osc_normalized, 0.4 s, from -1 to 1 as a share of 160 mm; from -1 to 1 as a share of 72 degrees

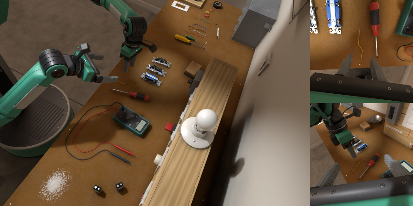R 671 72 228, 45 72 -53, 85 -52 1, 110. L 694 210 114, 0 -19 -98, -10 -98 19, 44. Camera 994 -384 895, -12 52 -85, 89 43 14

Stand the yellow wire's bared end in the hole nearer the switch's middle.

[-0.002, -0.001, 0.001, 0.000, 0.000, 0.000, -1.00, 0.140, -0.029, -0.175, 0.131, 0.005, 0.035, 0.46]
